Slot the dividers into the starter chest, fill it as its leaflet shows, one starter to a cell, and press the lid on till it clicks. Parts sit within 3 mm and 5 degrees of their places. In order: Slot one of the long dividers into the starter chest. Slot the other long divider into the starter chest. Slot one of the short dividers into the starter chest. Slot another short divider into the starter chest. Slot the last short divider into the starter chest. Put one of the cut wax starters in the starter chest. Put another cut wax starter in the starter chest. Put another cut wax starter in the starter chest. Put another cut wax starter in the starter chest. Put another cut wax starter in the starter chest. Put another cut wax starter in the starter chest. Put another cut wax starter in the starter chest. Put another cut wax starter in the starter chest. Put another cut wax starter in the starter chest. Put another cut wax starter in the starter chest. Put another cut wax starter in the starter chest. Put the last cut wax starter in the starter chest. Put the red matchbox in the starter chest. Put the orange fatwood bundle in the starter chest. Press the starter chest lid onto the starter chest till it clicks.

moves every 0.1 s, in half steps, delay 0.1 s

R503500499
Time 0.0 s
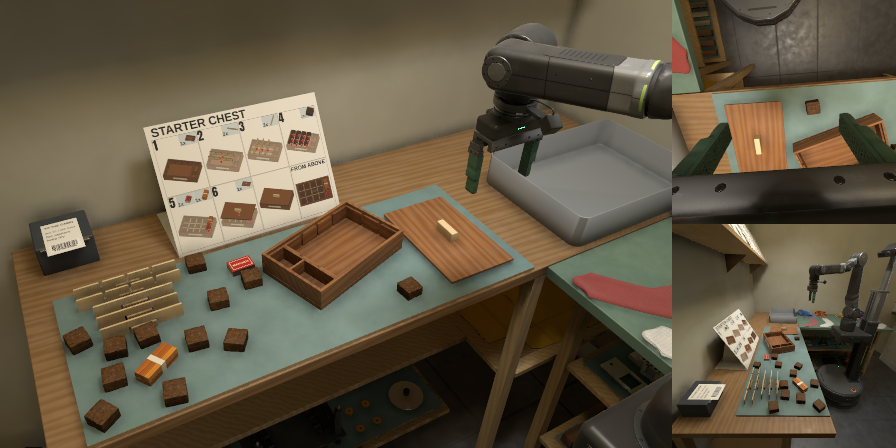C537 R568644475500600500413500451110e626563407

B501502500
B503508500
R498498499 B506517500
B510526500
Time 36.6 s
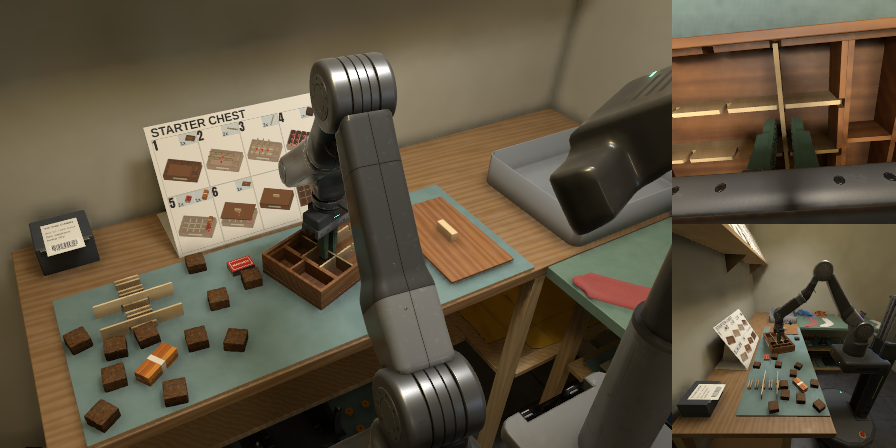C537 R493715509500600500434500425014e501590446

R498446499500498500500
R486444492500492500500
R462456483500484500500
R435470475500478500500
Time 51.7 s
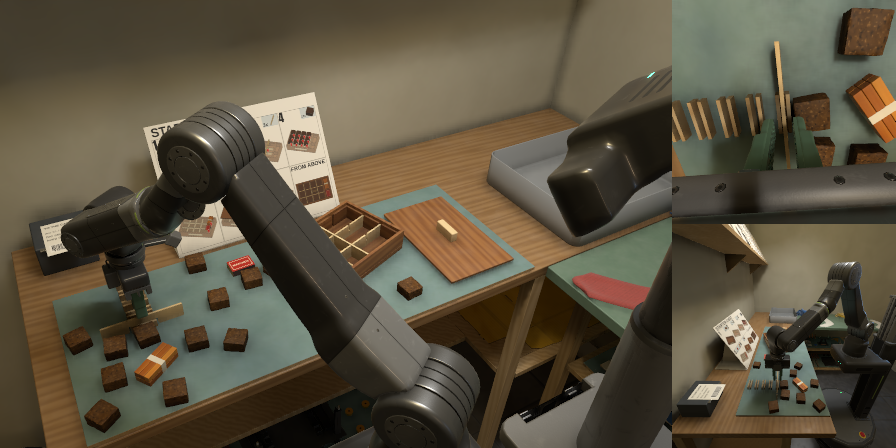C537 R403715460501600500548499412018e457597415

R503510499
hold
R503498499
R503496499502500501482
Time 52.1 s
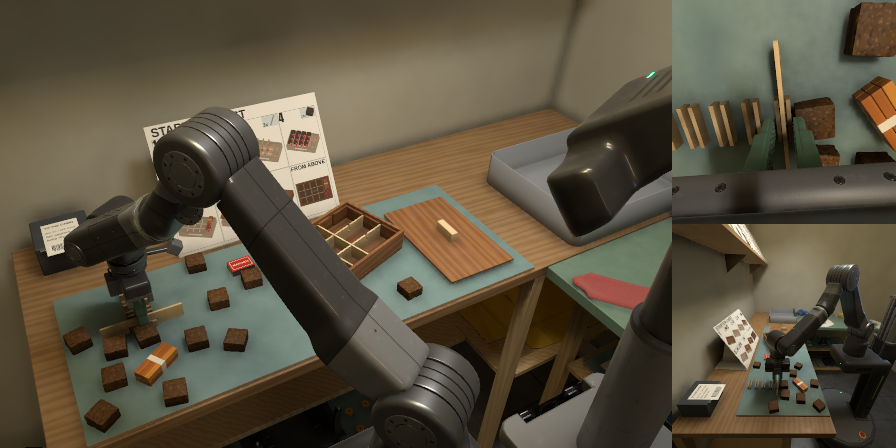C537 R403718460501600500548499412018e456598415

hold
hold
hold
hold
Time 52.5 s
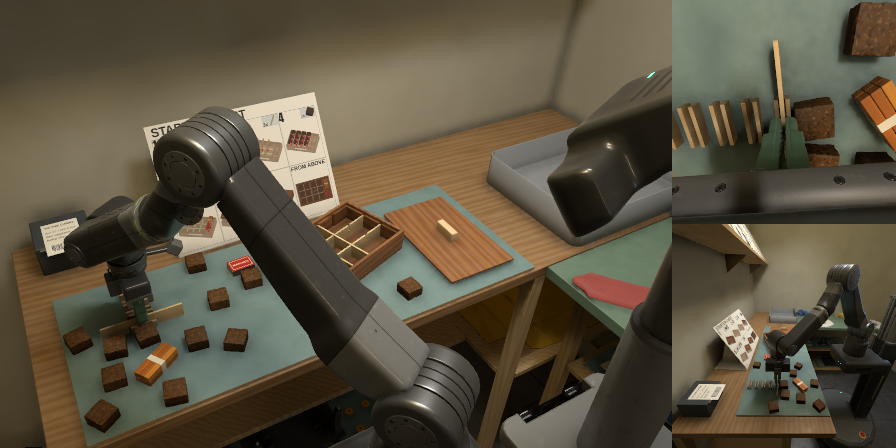C537 R403717460501600500548500412003e456598414

hold
R502488501
R502474501
R504458501
R509450504499502502500
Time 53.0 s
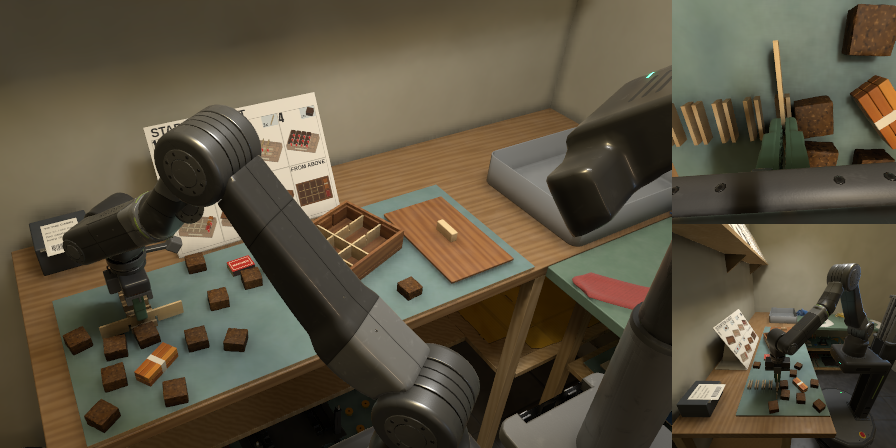C537 R403715460501600500548500412003e457596414

R530452516499506502500
R554458532500510500500
R573464545500514500500
R585468552500518500500
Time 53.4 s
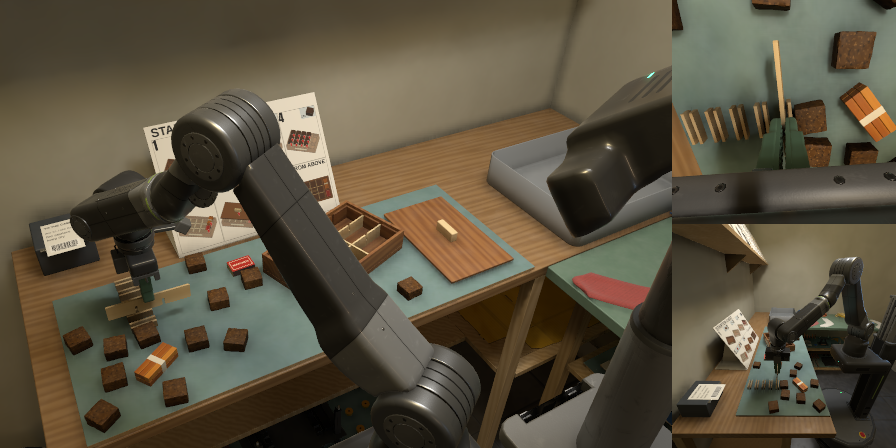C537 R411704465500600500543500410003e467589415

R592472557500522500500
R592478557501526498500
R592482557501530498500
R592484557500532500500
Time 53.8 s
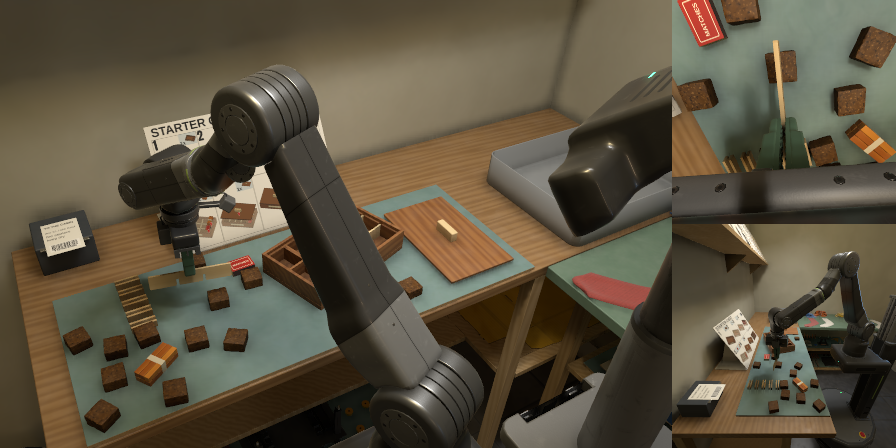C537 R428699476500600500529500404003e475585419

R593486558500534500500
R593488558501536498500
R593490558501536498500
R592492557500536500500
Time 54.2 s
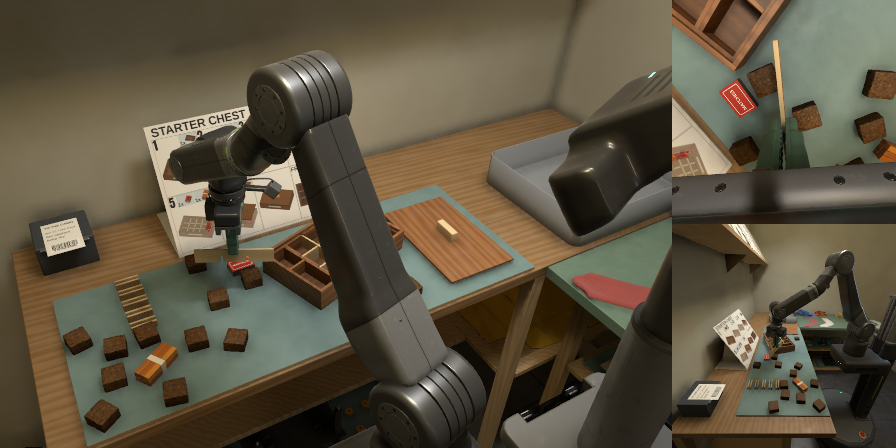C537 R449697489500600500503500400003e485582425

R593494558500536500500
R593496558501538498500
R592498557501536498500
R592500557501534498500
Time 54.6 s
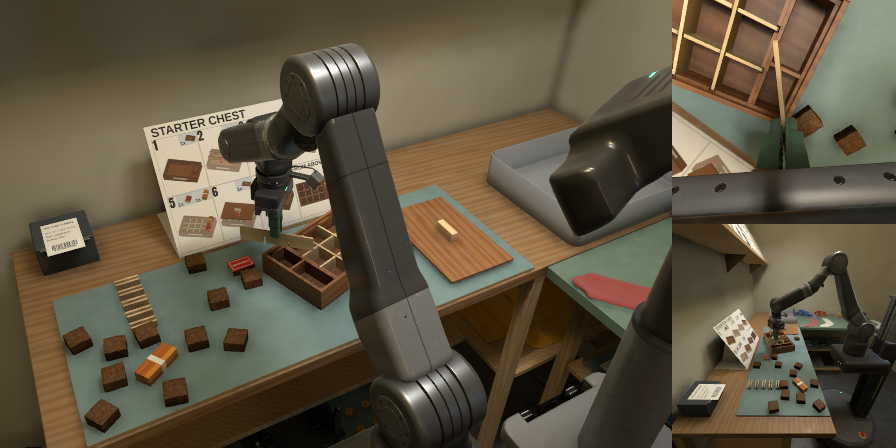C537 R469695502500600500475500403003e494582432

R592502557500534500500
R591506559502532501500
R592510557501528498500
R590512554501526498500
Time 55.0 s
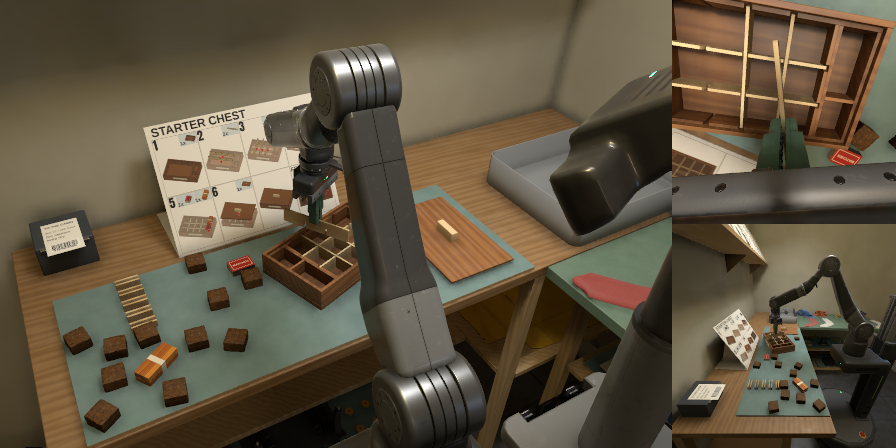C537 R489696515500600500451500413003e503585440

R581518551500522500500
R569520544502518501500
R549516530503514499500
R528510515501510498500
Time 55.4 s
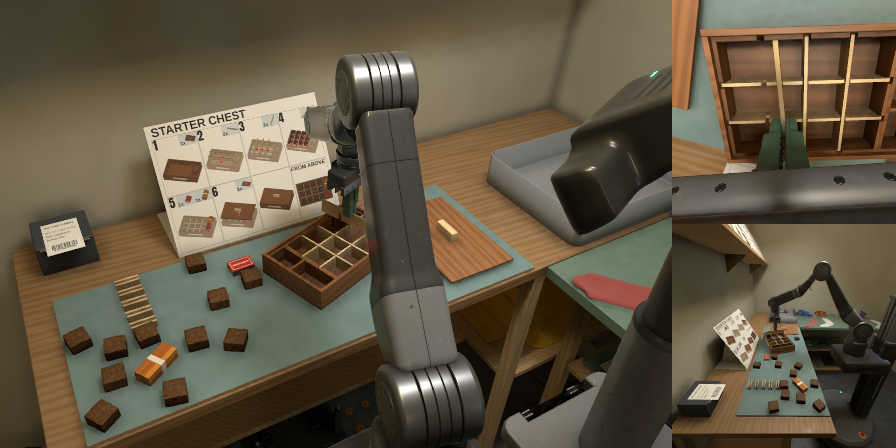C537 R509701528500600500436500423003e511591451

R513504505
hold
R499498497
hold
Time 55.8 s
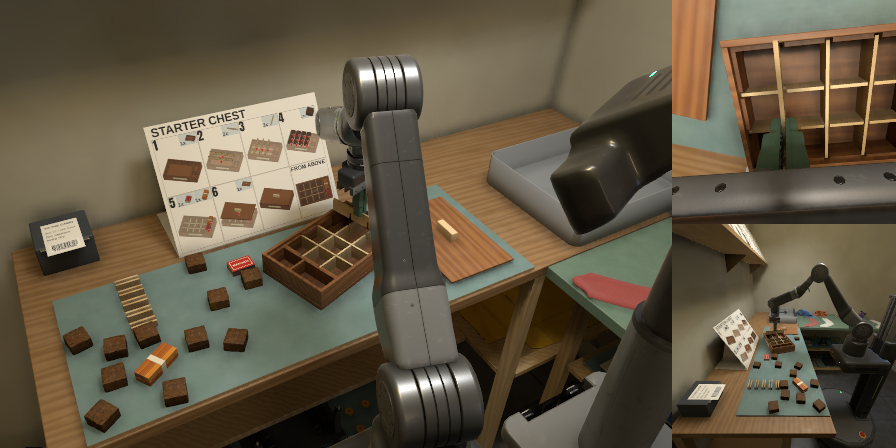C537 R511702529500600500434500425003e512592452

hold
hold
R497498497
hold
R498498495
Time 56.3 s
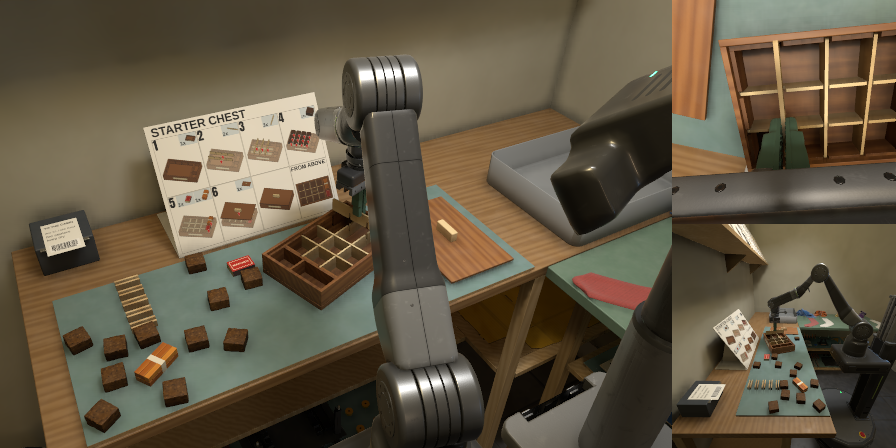C537 R511702529500600500434500425003e511592452

hold
hold
hold
R500508500
R500520500
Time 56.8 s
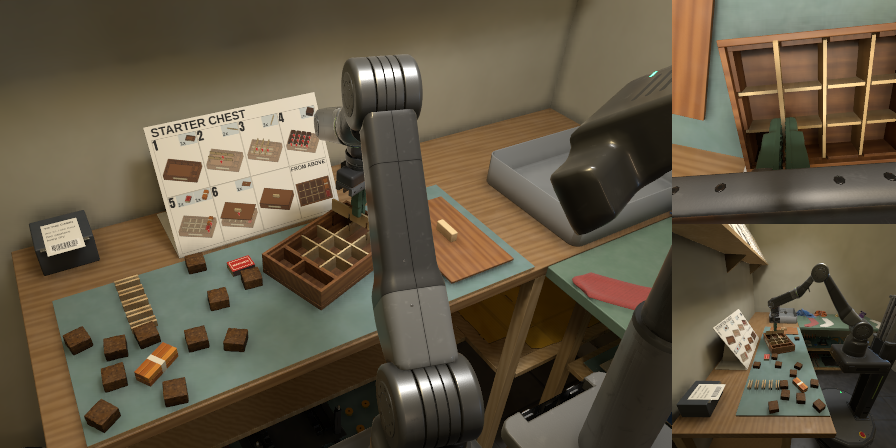C537 R511702529500600500434500425003e511592452

R498528499
R499530497
R499530497
R501530498
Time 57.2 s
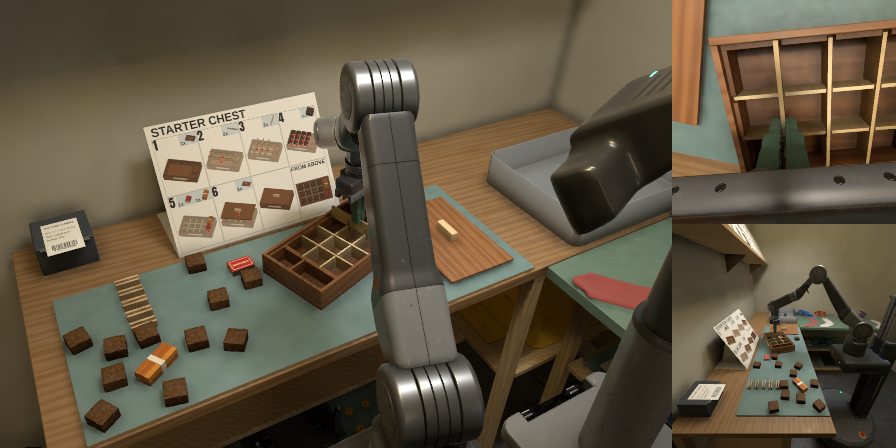C537 R510709529500600500434500425003e510595455

R501528496
R501522498
R501512498
hold
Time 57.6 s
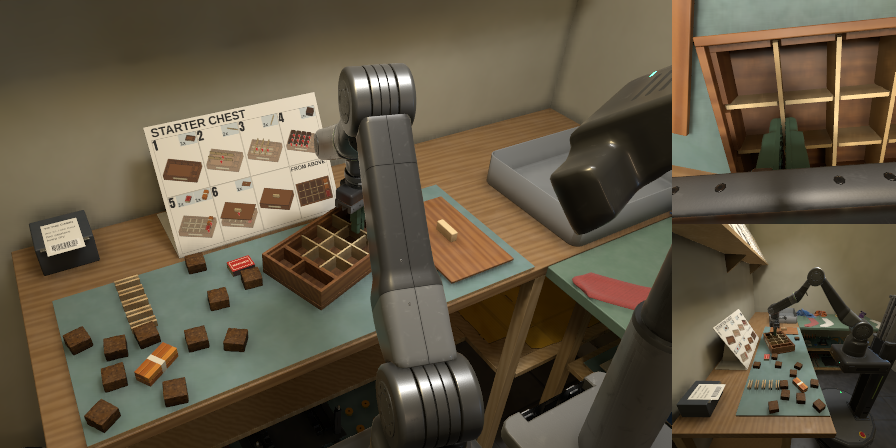C537 R510714529500600500434500425003e510598457

hold
R501500498500500500511
hold
hold
hold
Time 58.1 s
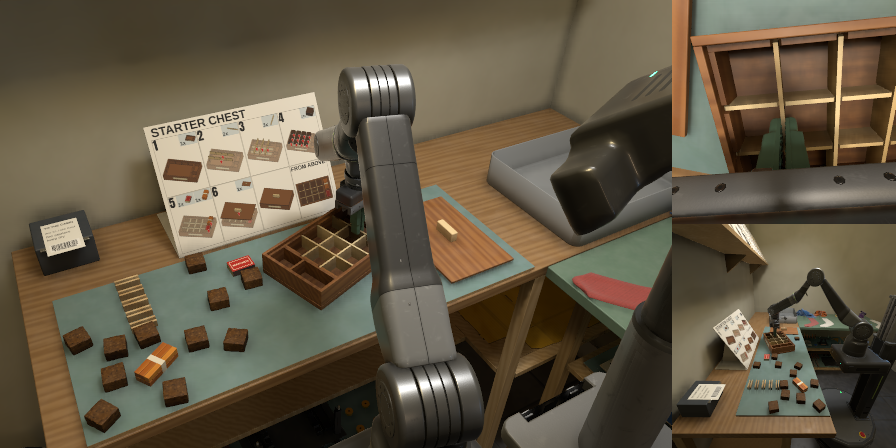C537 R510715529500600499434500425012e510598457

hold
hold
R499492497
R499482497
R500470496502500501540
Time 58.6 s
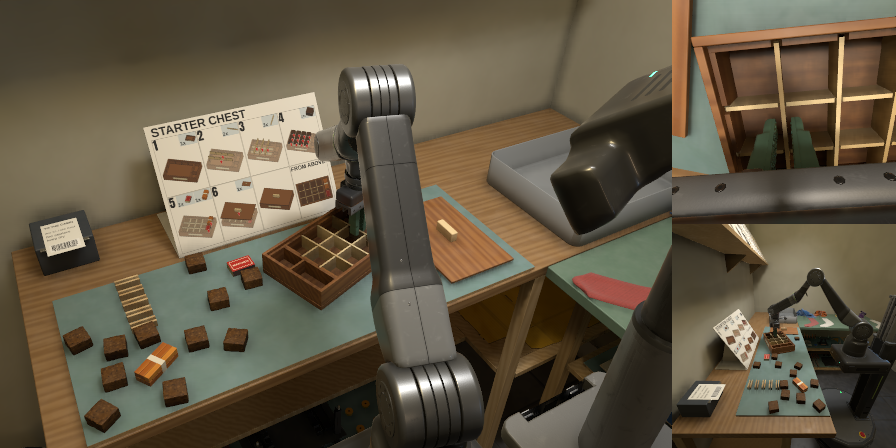C537 R511714529500600499434500425014e510597457

R500456496502500501540
R508454486500502500540
R520466469500504500540
R536482447500506500530
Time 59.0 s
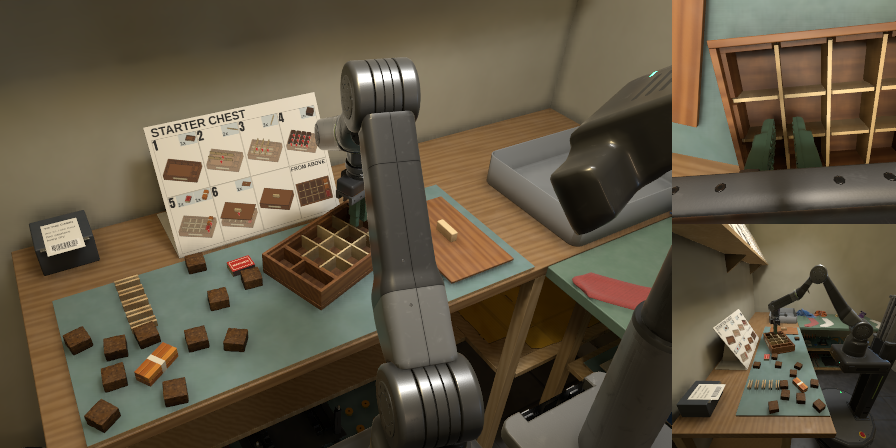C537 R512706527500600500433500426039e512591451

R546490430500510500500
R552496421500514500500
R553502418500514500500
R554508416498514499500
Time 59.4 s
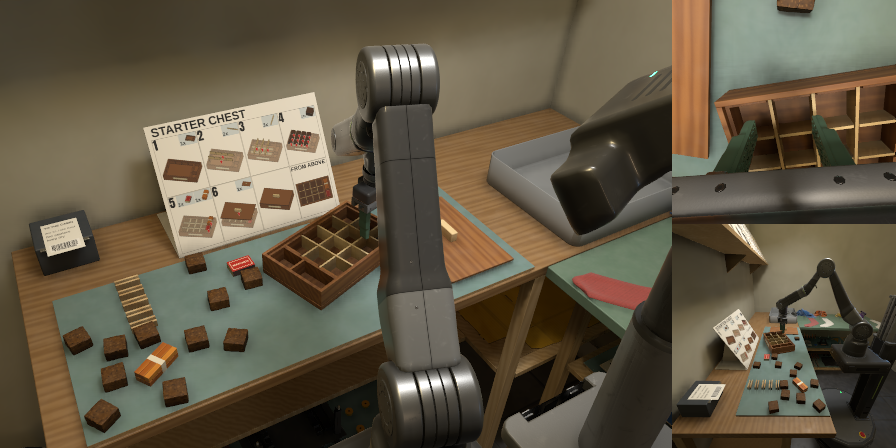C537 R522704512500600500427500432058e518582441

R556510417498516499500
R551512423500514500500
R545512434500512500500
R533510448501510498500
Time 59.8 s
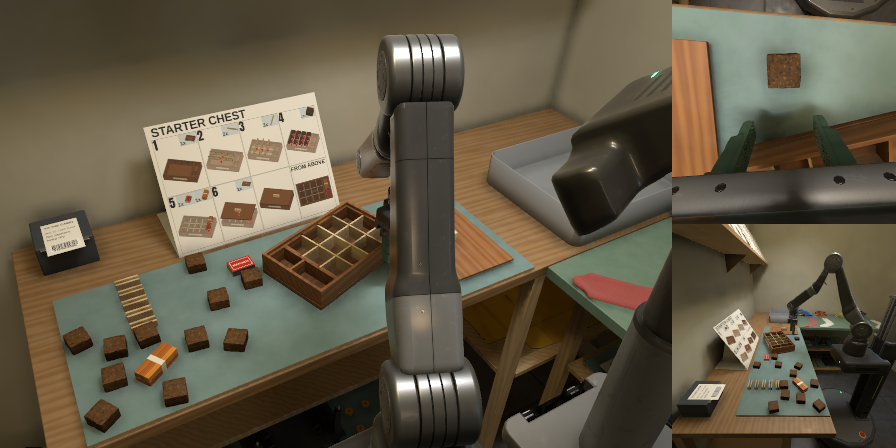C537 R534707495500600500420500440058e523577434

R522508466499506497500
R512504481498504499500
R504500491
hold
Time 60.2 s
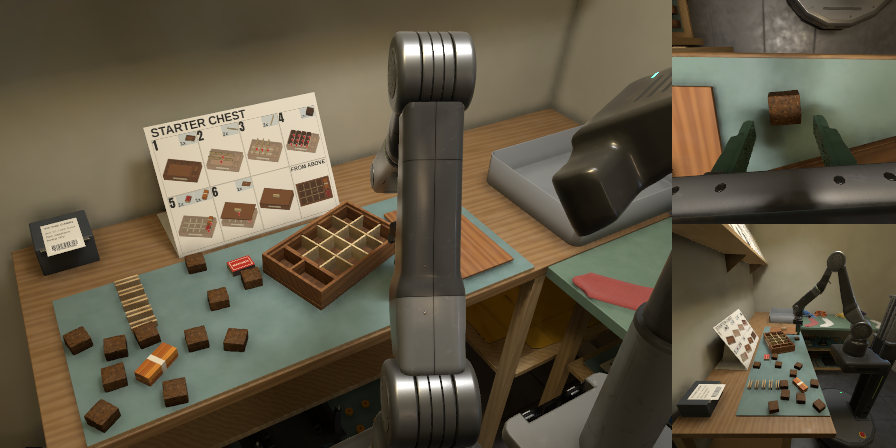C537 R538708488500600500417500444058e525577433

hold
hold
R498512499
R498524499
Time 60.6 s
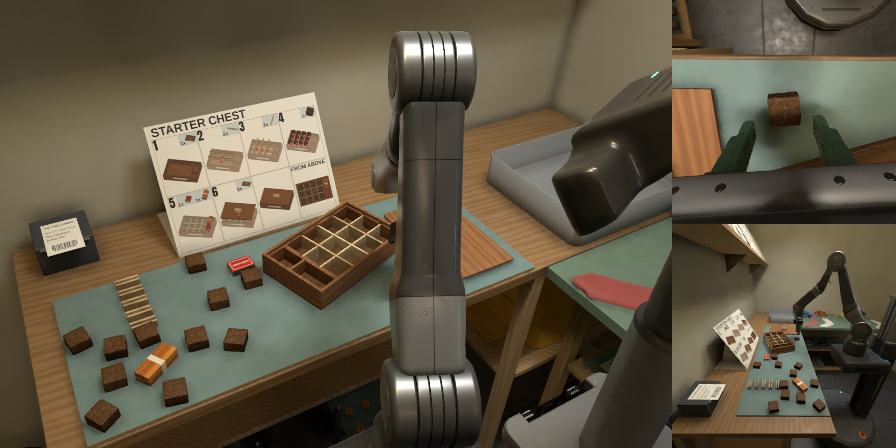C537 R538709488500600500417500444058e525576433

R498538499
R501544498
R501538498
R499522497
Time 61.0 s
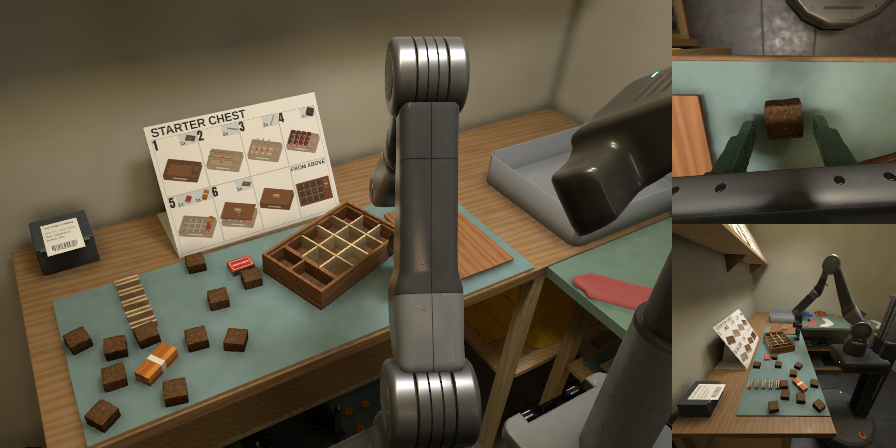C537 R538718489500600499417500444058e524581441

R499508497
hold
hold
R499500497502500501474
hold
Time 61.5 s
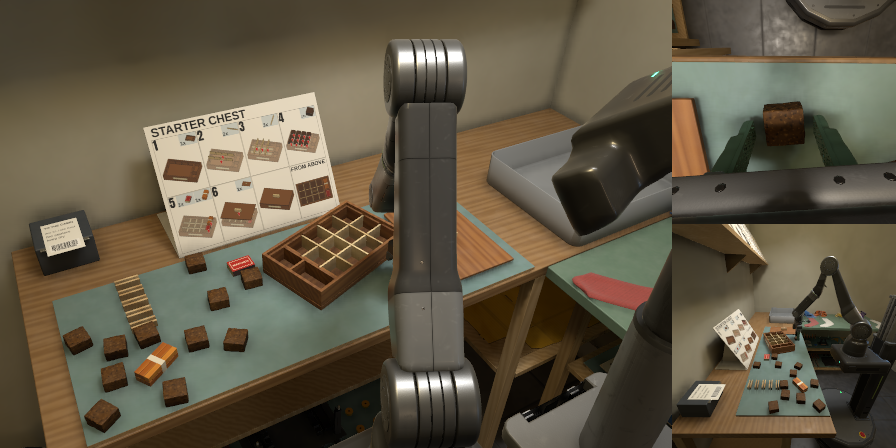C537 R538719489500600499417500444058e524582441

R501498498
hold
hold
hold
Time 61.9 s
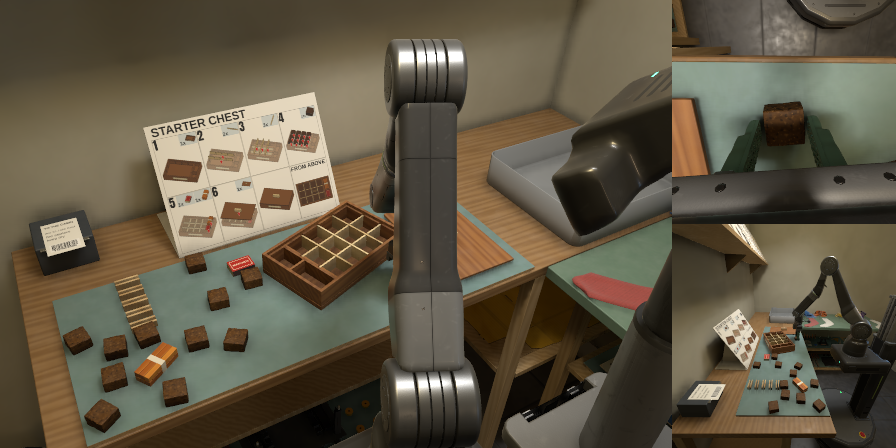C537 R538719489500600500417500444039e524582441

hold
hold
R499488497500500500490
R494476500
R479458509500496500500
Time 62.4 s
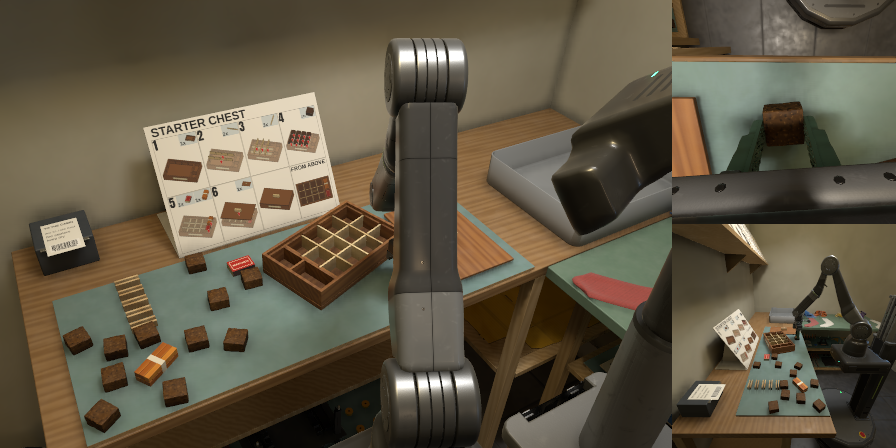C537 R537717489500600500417500444039e524581440

R463446518500492500500
R444440528500488500500
R431442535500484500500
R421450542500482500500
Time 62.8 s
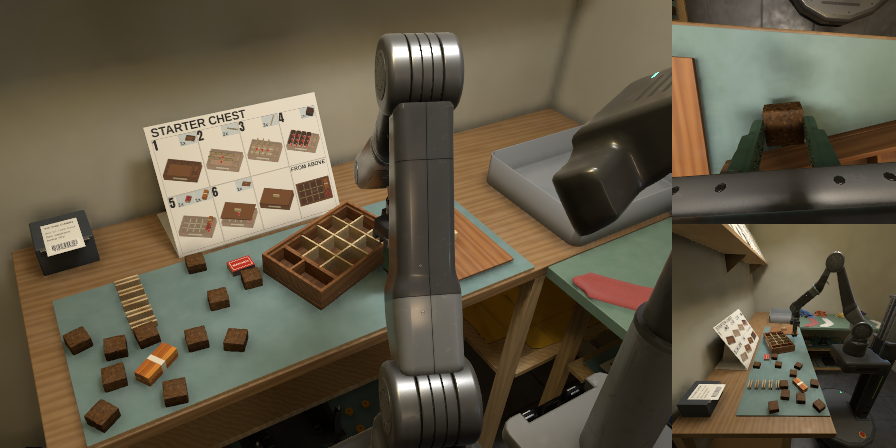C537 R528706494500600500422500438039e521578435

R421464544500484500500
R427486538500484500500
R438506532500486500500
R460516521499490502500
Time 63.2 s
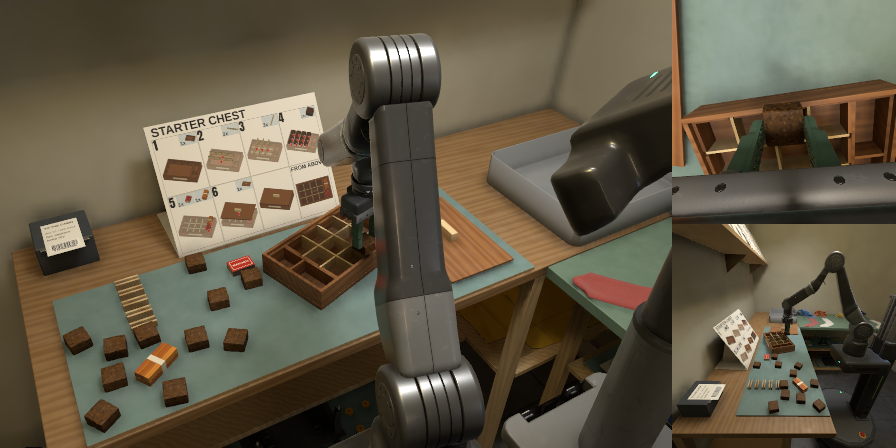C537 R512701503501600500430500428039e514579435

R479516511501492503500
R492510503
R498502499
hold
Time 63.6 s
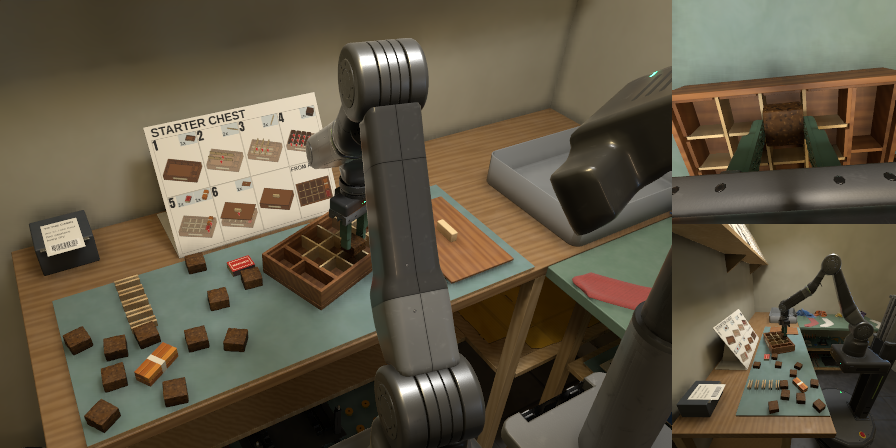C537 R507704506500600500434500425039e510582438

hold
R501508496
R501518496
R501528498
R501534498
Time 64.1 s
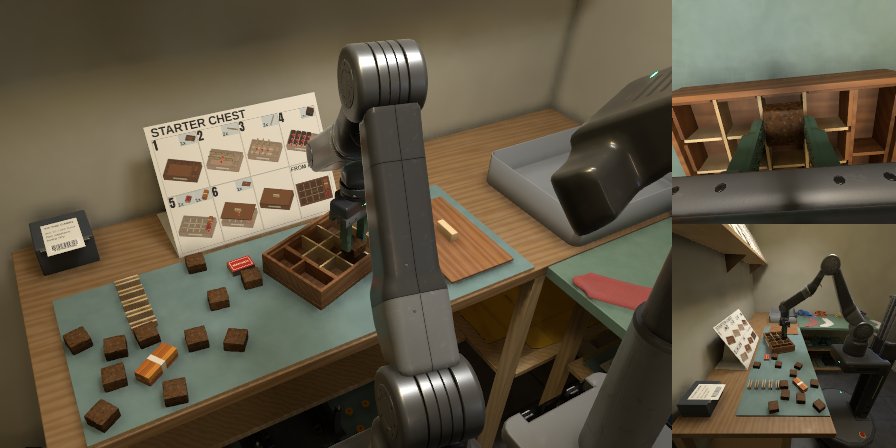C537 R507706505500600500433500425039e510582439

R501528498
R501518498500500500523
R501508498
hold
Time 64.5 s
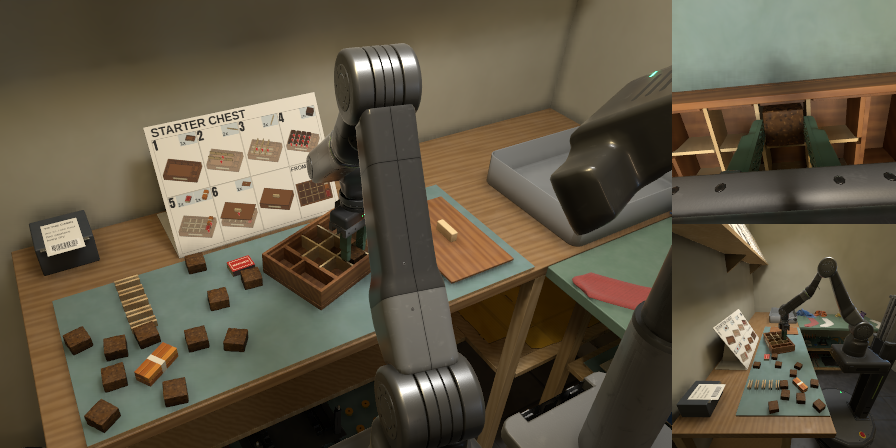C537 R507713506500600499433500425039e509585443

R499498497
hold
hold
hold
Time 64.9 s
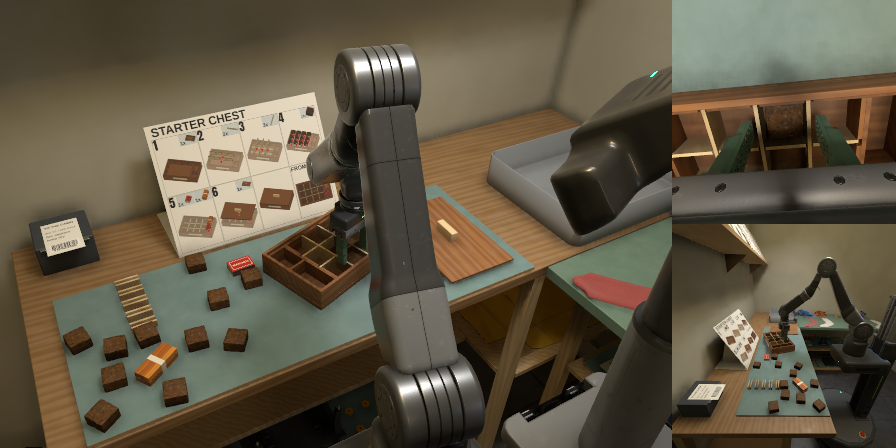C537 R507713506500600500433500425062e509585443

hold
R501486498
R501472498500500500496
R500458496
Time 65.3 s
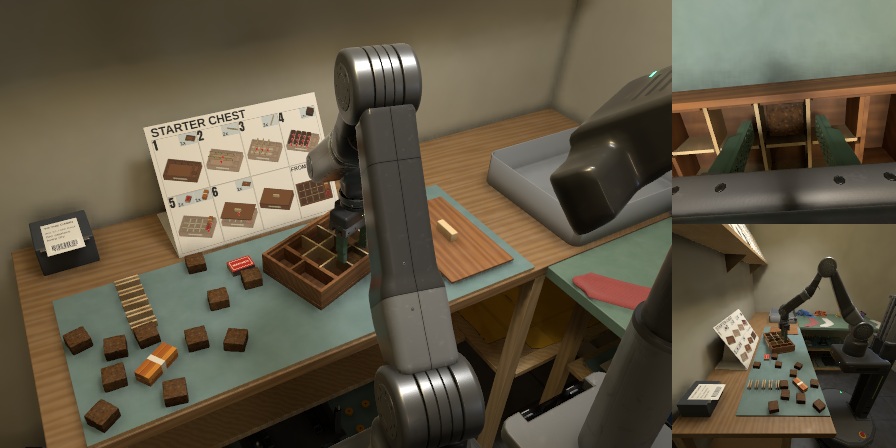C537 R507711506500600500433500425062e509585443

R493452491
R478462474
R460478454500504500500
R444490435500508500500
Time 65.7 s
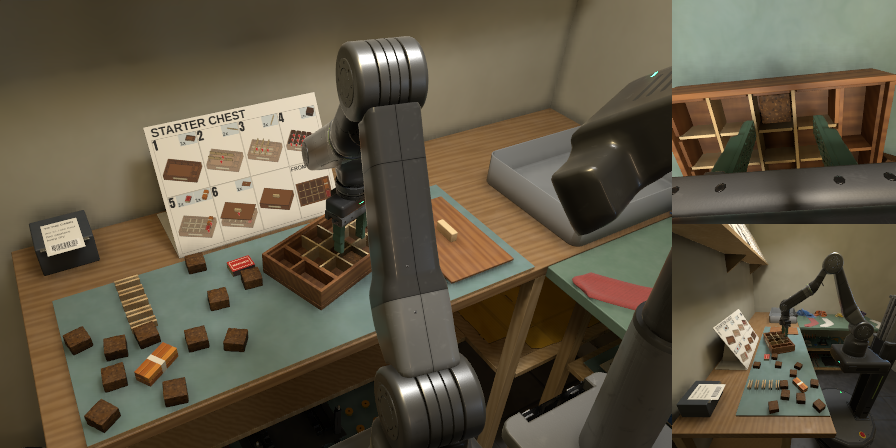C537 R503702500500600500433500426058e509579434

R431494424500510500500
R427498418500512500500
R427500418500514500500
R427502418500516500500
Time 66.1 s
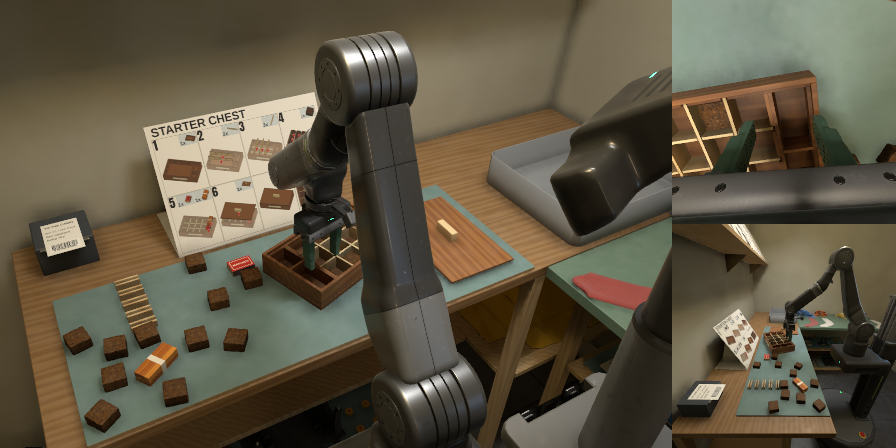C537 R489702486500600500427500432058e504575426

R427502418500516500500
R427504418499518502500
R427504418499518502500
R427506418499518502500
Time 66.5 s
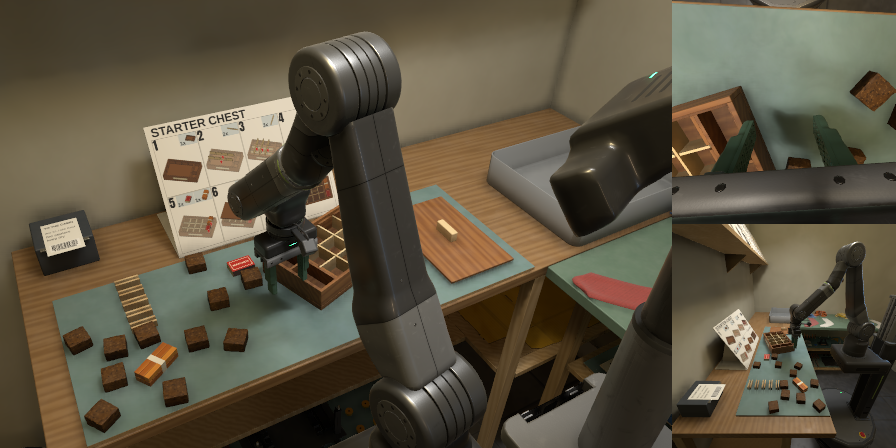C537 R472703468501600500419501442058e498573415

R427506418499520502500
R427506418499520502500
R427508418499518502500
R427508418499518502500
